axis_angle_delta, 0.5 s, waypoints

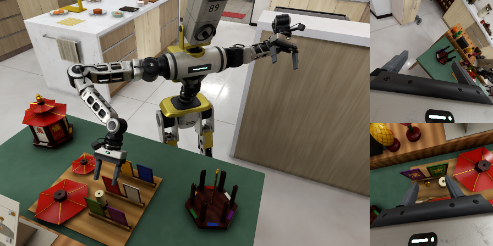R 401 -510 189, 49 -41 -77, -65 -76 -1, 66. L 304 311 496, 74 -32 -59, -15 -94 32, 110. Base. Camera 1049 -472 953, -71 31 -63, 37 93 3

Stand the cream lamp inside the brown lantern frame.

right position: -0.9 -3.1 -4.7; rotation: 0.17 0.22 -0.96 12.0; gripper: 6.2
left position: 0.0 0.0 0.0
base: 0.0 0.0 0.0
